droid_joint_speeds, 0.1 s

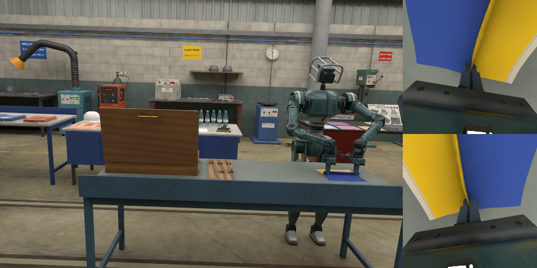R joints 51 17 -69 67 53 -82 -46, 505 -100 6, -1 0 -100, 100 3 -1, 2. L joints 73 17 -109 68 83 -62 -33, 505 98 5, 1 0 -100, -100 -3 -1, 3. Torso joints 486. Base. Camera 2483 -1018 663, -98 2 -20, 1 100 3

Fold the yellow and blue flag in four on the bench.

[0.06, 0.11, 0.07, 0.30, 0.04, -0.18, 0.14, 1.00, 0.17, 0.10, 0.06, 0.26, -0.01, -0.16, 0.09, 1.00, 0.001, 0.000, 0.000, 0.00]
